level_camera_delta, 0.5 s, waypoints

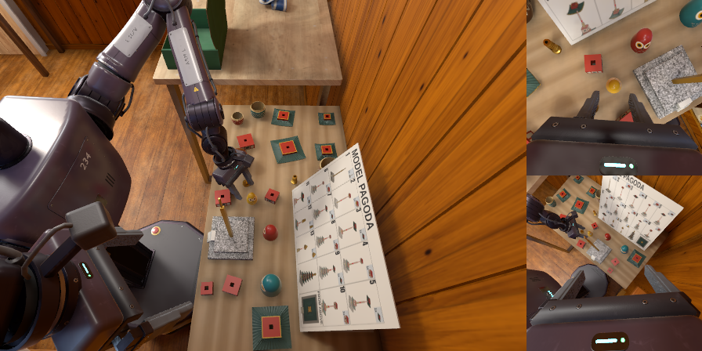R -141 351 73, 33 89 32, 67 2 -74, 110. L -69 750 412, 32 92 -22, -56 0 -83, 54. Base. Camera 819, -1 85 52, 100 1 0

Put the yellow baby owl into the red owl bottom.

R501500499500500500500 L526534484500500500500 B500500500
